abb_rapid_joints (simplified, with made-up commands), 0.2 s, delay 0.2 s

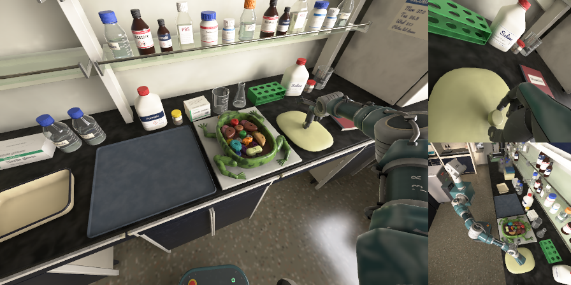R joints 87 47 -123 42 94 -33 34, 690 -521 46, 0 -1 -100, 87 -50 0, 18, tips 15 23 124, 15 70 125, 6 43 75, -10 40 66, -21 39 60. Torso joints 687. Base. Head -5 49. Camera 132 -12 605, 65 -5 -76, -8 -100 0
MoveAbsJ [87.3,47.4,-122.8,41.8,93.7,-32.6,34.3], v10, fine, tool0;
g_MoveTo 18.1;
Set_thumb [15.4,23.4,124.1];
Set_index [15.4,69.5,125.4];
Set_middle [6.5,43.5,74.6];
Set_ring [-9.8,40.5,66.3];
Set_little [-21.4,38.9,59.8];
Set_torso [687.1];
Set_base [0.0,0.0,0.0];
Set_head [-4.9,49.4];

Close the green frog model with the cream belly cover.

g_MoveTo 0.0;
Set_thumb [16.3,42.7,119.4];
Set_index [17.9,49.2,120.4];
Set_middle [6.6,43.6,70.5];
Set_ring [-9.8,40.5,63.8];
Set_little [-20.9,38.9,57.3];
